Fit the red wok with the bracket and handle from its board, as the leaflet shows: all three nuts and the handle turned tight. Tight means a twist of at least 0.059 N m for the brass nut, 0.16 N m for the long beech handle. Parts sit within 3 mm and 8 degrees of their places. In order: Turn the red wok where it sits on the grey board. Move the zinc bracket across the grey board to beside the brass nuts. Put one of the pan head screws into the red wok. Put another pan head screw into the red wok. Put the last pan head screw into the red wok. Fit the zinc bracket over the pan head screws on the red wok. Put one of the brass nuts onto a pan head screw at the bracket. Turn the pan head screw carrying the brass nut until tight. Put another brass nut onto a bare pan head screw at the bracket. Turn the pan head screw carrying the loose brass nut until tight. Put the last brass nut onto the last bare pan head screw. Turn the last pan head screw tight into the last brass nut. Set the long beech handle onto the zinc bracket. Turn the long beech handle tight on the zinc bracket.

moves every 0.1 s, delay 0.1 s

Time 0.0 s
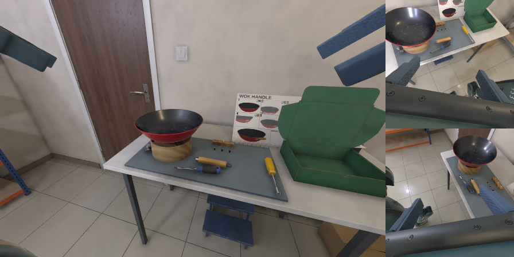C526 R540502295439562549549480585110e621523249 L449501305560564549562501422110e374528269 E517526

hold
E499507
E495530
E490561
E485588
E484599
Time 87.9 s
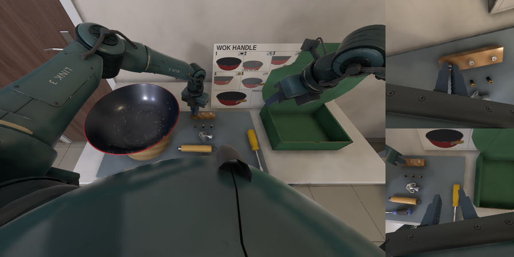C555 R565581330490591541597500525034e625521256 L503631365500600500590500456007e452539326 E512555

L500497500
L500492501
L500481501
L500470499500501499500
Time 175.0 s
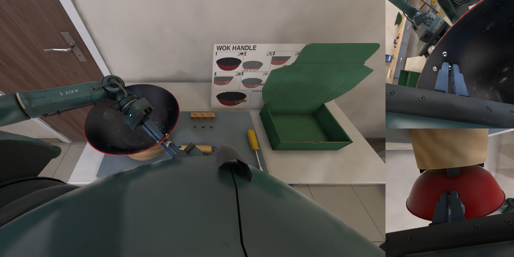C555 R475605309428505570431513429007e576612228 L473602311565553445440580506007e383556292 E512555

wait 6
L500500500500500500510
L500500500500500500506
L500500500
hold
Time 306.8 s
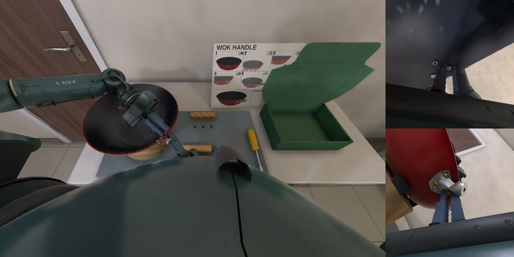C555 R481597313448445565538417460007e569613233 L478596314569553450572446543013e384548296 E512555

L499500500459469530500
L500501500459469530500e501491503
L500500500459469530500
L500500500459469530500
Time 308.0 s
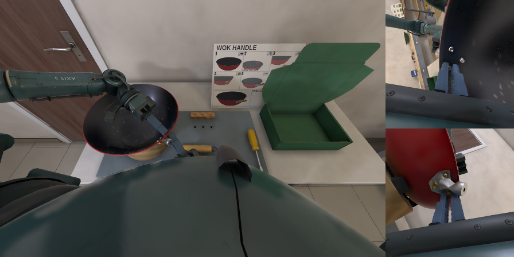C555 R481598313448445565538417460007e569613233 L478597314569553451468584545007e385542298 E512555

L500500500525520482500
L500500500537528474500
L500500500541531471500e499505498
L500500500541531470500
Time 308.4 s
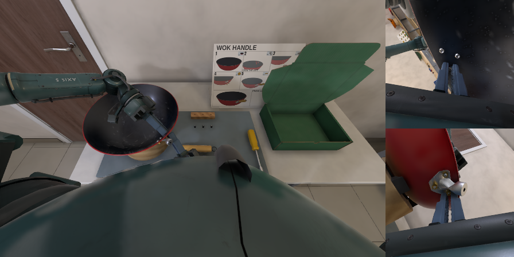C555 R481598313448445565538417460007e569613233 L478597314569553450508562578007e385543298 E512555

L500500500541531470500
L500500500542531469500
L500499500541531470500
L500499501541531470500
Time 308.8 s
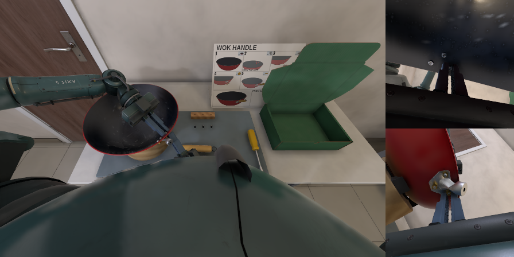C555 R481598313448445565538417460007e569613233 L478597314569553450561495579007e384546296 E512555

L500499501542532470500e500504499
L500499501542531470500
L500499500541531470500
L500499500541531469500
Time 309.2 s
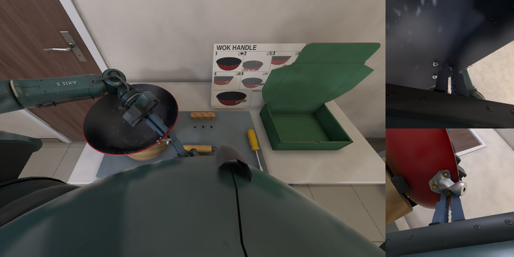C555 R481598313448445565538417460007e569613233 L478597314568553450569431522007e384549296 E512555

L500499500541531470500
L501499500541531470500e500504499
L501499500541531469500
L500499500540531470500
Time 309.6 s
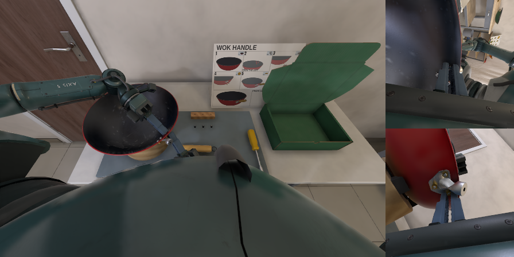C555 R481597313448445565538417460007e569613233 L478597314568553450526418448007e384551295 E512555

L500499500541531470500
L500499500541531470500
L500499500541531469500
L501499500541531469500e501505499
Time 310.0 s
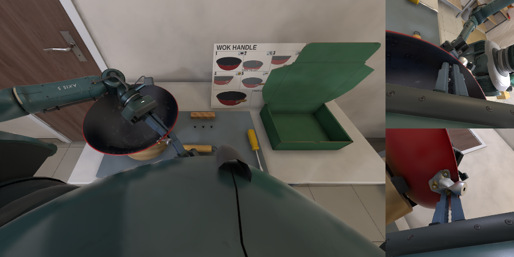C555 R481597313448445565538417460007e569613233 L478597314568553450465465413007e384554294 E512555

L501499500542532470500
L501499500542532470500
L500499500541531469500
L500499500540531470500
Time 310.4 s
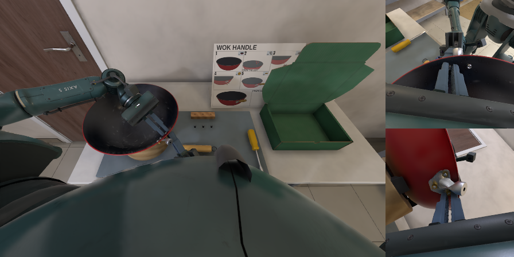C555 R481597313448445565538417460007e569613233 L478597313568553450428537442007e384556293 E512555

L501499500542531469500e501504499
L501499501533524476500
L500499500515512488500
L500499500
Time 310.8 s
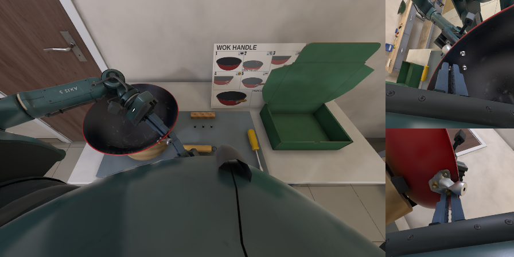C555 R481598313448445565538417460007e569613233 L478597314569553450439579500007e384558292 E512555

L500499500500500499500
hold
L501499500500499500510
L501499500500500500506
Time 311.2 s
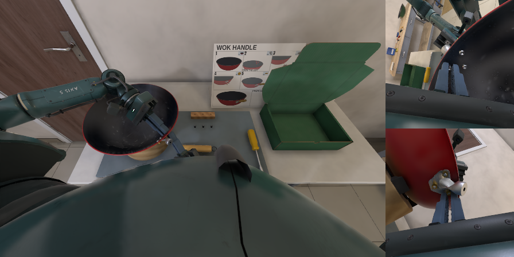C555 R481598313448445565538417460007e569613233 L478597314569553450440580502009e384559292 E512555

hold
hold
L499500500495496503500
L499500500486489510500
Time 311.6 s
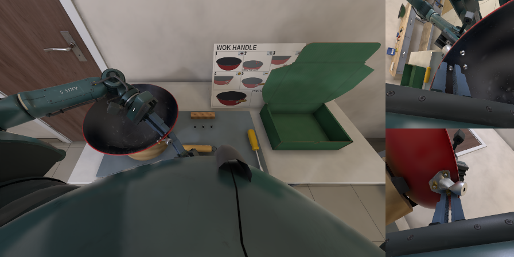C555 R481598313448445565538417460007e569613233 L478597314569553450439579501013e384559292 E512555

L499500500480485514500
L500500501478483516500
L500500501474480519500
L500500500466475524500
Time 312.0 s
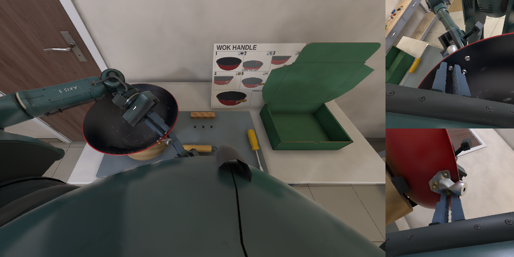C555 R481598313448445565538417460007e569613233 L478596314569553451428560464013e384558292 E512555

L499501500461471527500
L500500500459469529500
L500500500458469530500
L500500500458469530500e500491504
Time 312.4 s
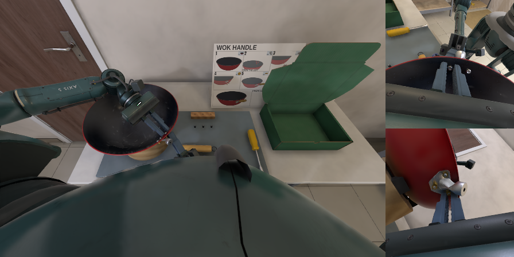C555 R481598313448445565538417460007e569613233 L478597314569553450443496418013e384556293 E512555

L500500500459469529500
L500500500459469530500
L500500500459469530500
L500500500459469530500
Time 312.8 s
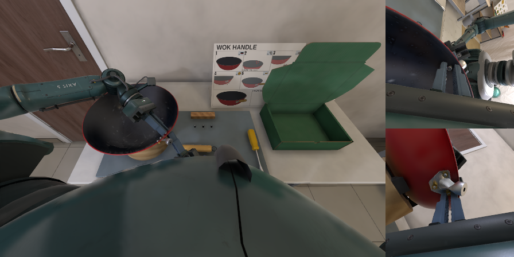C555 R481597313448445565538417460007e569613233 L478596314569553450499432427013e384552294 E512555

L499500500459469529500
L499500500459469529500
L500500500459469530500
L500500500459469530500e502492504
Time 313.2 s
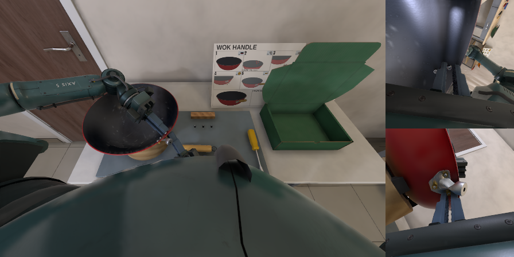C555 R481597313448445565538417460007e569613233 L478596314569553450555417489013e384550295 E512555

L500500500459469529500
L500500500460469529500
L500500500459469530500
L500500501459470529500
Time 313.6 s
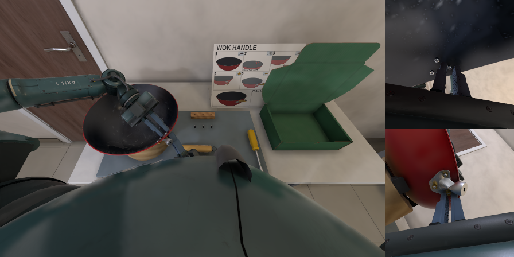C555 R481598313448445565538417460007e569613233 L478597314569553451571462559013e384548296 E512555

L500501501459469529500
L500500500459469530500
L500500499459469530500e502491504
L500500500459469529500
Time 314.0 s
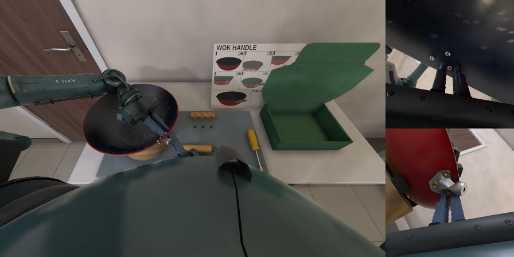C555 R481598313448445565538417460007e569613233 L478597314569553450536535587013e384545297 E512555

L500500500459469529500
L500501500459469530500
L500501500468476523487
L500500500484488511500
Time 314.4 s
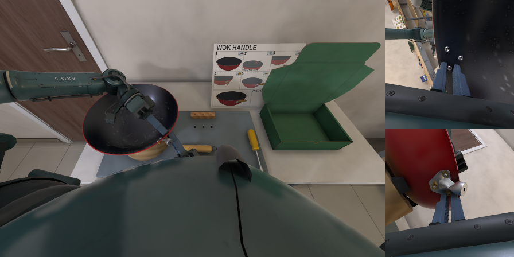C555 R481598313448445565538417460007e569613233 L478597314569553450475581553013e385542298 E512555

hold
hold
L500500500509507493500
L500500500526520482500
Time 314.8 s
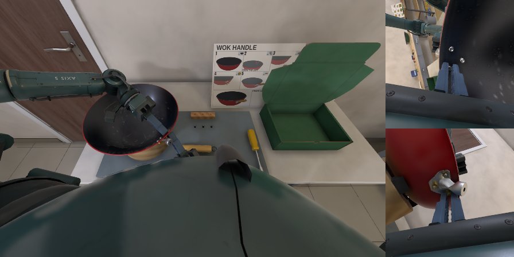C555 R481598313448445565538417460007e569613233 L478597314569553450469583546007e385541298 E512555

L500500500537528473500
L500500500540531471500
L500500500541531470500e499505498
L500500500542531470500
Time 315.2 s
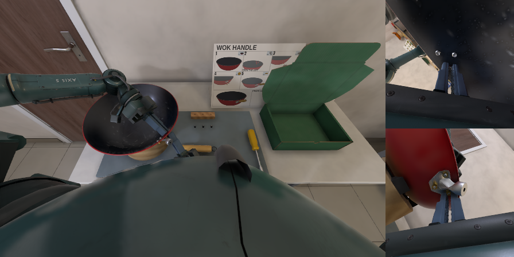C555 R481598313448445565538417460007e569613233 L478597314569553450524548584007e385544297 E512555

L500500500541531470500
L500500500542532470500
L500500500541531470500
L501499500541530470500
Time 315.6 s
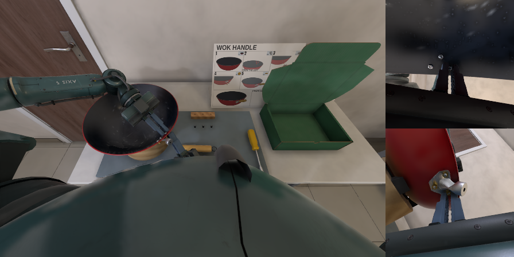C555 R481598313448445565538417460007e569613233 L478597313568553450569476569007e384547296 E512555

L501499500541530470500e499503498
L501499500542531470500
L501499500542532470500
L500499500541531470500
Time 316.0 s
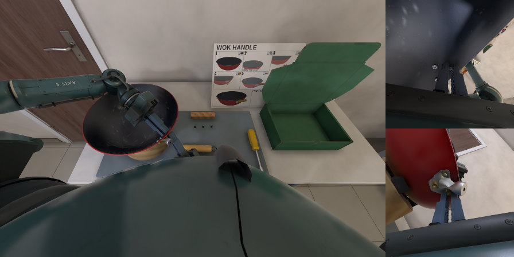C555 R481597313448445565538417460007e569613233 L478597314568554451563422503007e384549295 E512555

L500499500540531469500
L500499500541531469500
L501499500541531470500
L501499500542532470500e500503499
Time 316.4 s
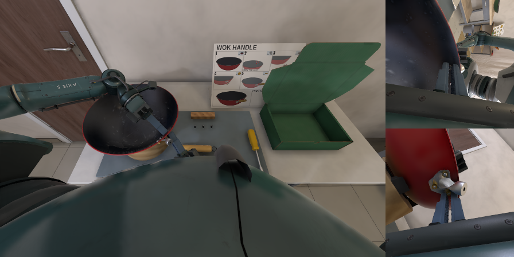C555 R481597313448445565538417460007e569613233 L478597313569553451511425435007e384552294 E512555

L501499500541531470500
L501499500541531469500
L500499500541531470500
L500499500541531470500
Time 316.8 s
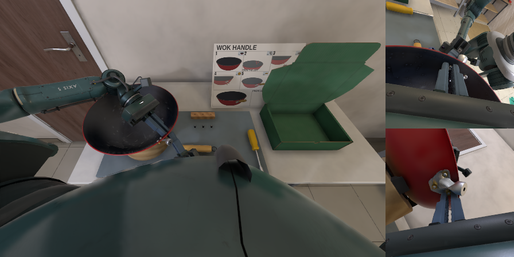C555 R481598313448445565538417460007e569613233 L478597313569553450451483414007e384554293 E512555

L501499500541532470500
L501499500541532470500e501506499
L501499501541531469500
L501499500541531469500
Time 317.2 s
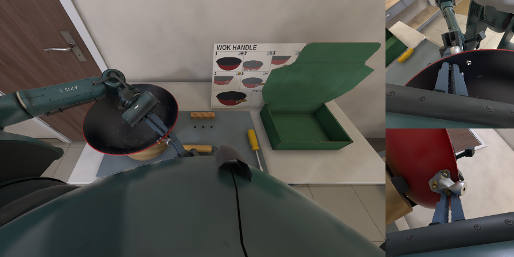C555 R481598313448445565538417460007e569613233 L478597313568553450427553457007e384557293 E512555

L501499500532524476500
L500499500516511488500
hold
hold
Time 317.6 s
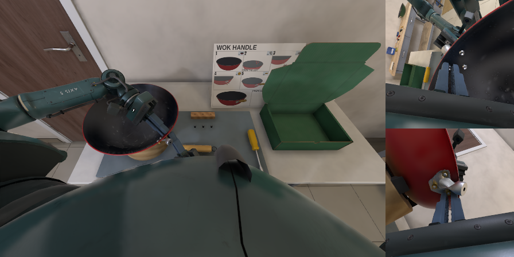C555 R481598313448445565538417460007e569613233 L478597313569553451440580502007e384560292 E512555

R500500500502502498500 L501499500499500500510
R500500500505504496500e500500503 L500499500497498502506
R500500499507506494500 L500499501482490513500e503497506
R500499500509507493500 L499500501466480526500
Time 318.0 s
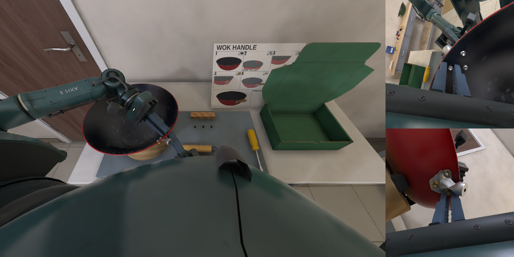C555 R481597313449443564533418454007e569613233 L478597313568553450437578496013e384559292 E512555

R500499500508507493500 L499500501459474531500
R500500500506505494500e500500503 L499500500460470532500
R500500500503503497500 L499500500461469532500
L500500500460469533500
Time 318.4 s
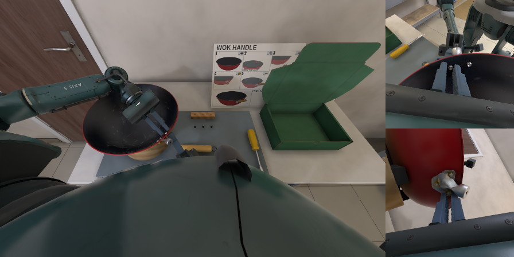C555 R481597313449441563521420443007e568613233 L478596314565553446427525436013e386557295 E512555

L500500500460469532500e500490504
L500500500461469532500
L500500500462469532500
L500501500462469532500
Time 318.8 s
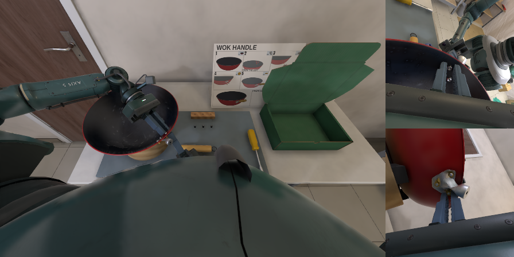C555 R481597313449441563521421443007e568613234 L478596314565553446470453417013e386554296 E512555

L500500500460469532500
L500500500461469532500
L500500500461469533500
L499500500461469532500
